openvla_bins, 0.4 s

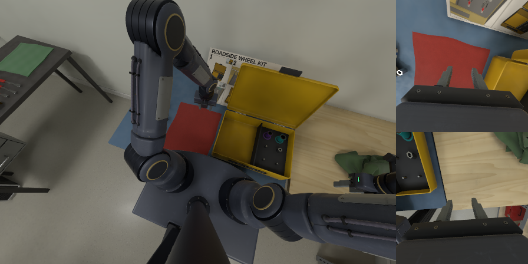R 559 209 534, 0 39 92, 94 32 -13, 46. L 41 -135 786, 2 32 95, 98 19 -8, 46. Base. Head 21 67. Camera 786, 0 -39 -92

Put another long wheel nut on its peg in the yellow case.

128 128 128 128 128 128 107 60 77 153 131 126 121 107 128 128 128 128 128
